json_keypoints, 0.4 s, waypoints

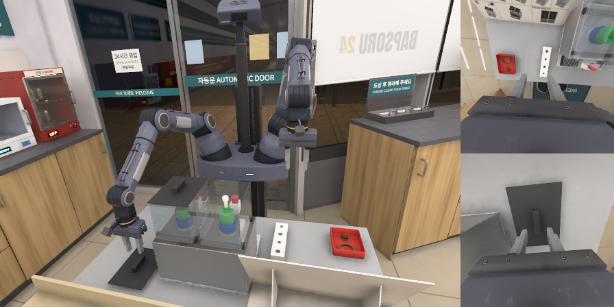R 625 -289 813, 0 0 -100, 0 -100 0, 40. L 454 276 1102, 0 0 -100, -1 -100 0, 44. Base. Camera 1234 289 1460, -89 -27 -37, -26 96 -7
{"right": {"points": [624.6, -289.4, 932.8, 624.4, -259.1, 812.9, 624.6, -319.0, 812.7]}, "left": {"points": [454.6, 275.9, 1222.0, 454.1, 243.8, 1102.0, 454.5, 307.4, 1101.9]}, "base": [0.0, 0.0, 0.000]}

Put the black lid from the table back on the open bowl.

{"right": {"points": [626.6, -287.2, 867.6, 626.4, -256.9, 747.7, 626.6, -316.8, 747.6]}, "base": [0.1, 0.0, 0.000]}
